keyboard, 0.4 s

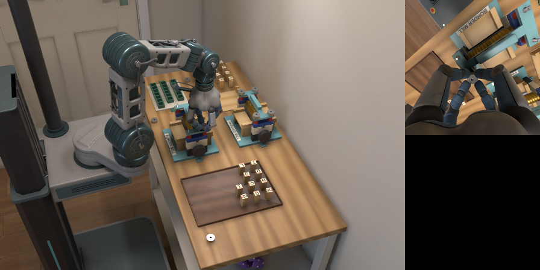R 6 1000 1144, 0 100 0, 88 0 48, 20, tips 0 -19 156, 19 0 157, 0 19 157, -19 0 157. Base. Camera 1141, 0 68 74, 100 0 0

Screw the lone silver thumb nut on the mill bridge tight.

> f1 e48 x15 thumb 0 -1 0 index 1 0 0 middle 0 1 0
